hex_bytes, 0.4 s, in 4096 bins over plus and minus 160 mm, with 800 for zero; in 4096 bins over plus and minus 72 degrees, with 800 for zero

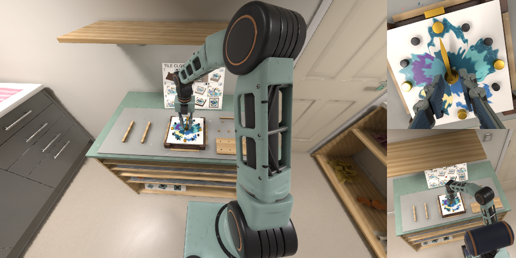R -42 542 495, 0 100 1, 100 0 -5, 27. Base. Camera 1491, 0 76 65, 100 0 0

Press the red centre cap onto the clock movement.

8088E6705800800800CDD800800800
